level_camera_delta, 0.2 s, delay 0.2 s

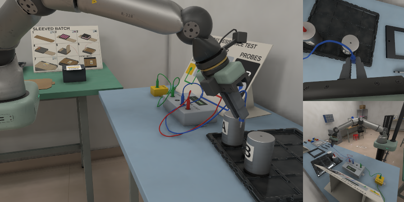R 201 230 605, 52 86 2, 42 -24 -88, 10. Camera 1192, 0 32 95, 100 0 0

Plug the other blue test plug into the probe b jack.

R535501513523522484490
